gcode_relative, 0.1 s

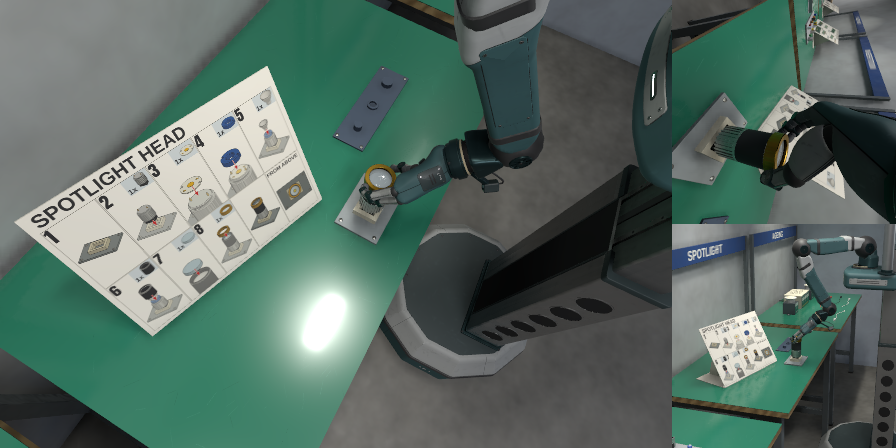R 386 150 131, 65 -23 -72, 33 94 0, 57, tips 15 9 124, 24 80 126, 6 81 125. Camera 345 534 757, 11 -39 -92, -89 -45 8

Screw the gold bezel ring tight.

G91 G1 X0.0 Y0.0 Z0.0 A0.1 B0.8 C-0.2 S53.5
M100 (thumb) 0.7 2.7 0.0
M100 (index) 0.1 3.3 0.0
M100 (middle) 0.0 -1.9 0.0
